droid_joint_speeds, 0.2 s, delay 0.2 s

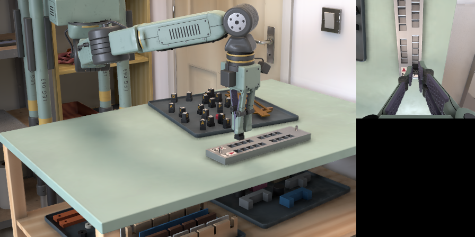R joints 13 104 -84 58 -81 102 -55, 840 187 86, 0 0 -100, 98 20 0, 12. Torso joints 529. Base. Camera 2009 -460 534, -88 37 -31, 39 92 -2

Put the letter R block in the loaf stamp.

[0.04, -0.06, -0.02, 0.09, -0.02, -0.06, 0.03, 0.93, 0.000, 0.000, 0.000, 0.00]
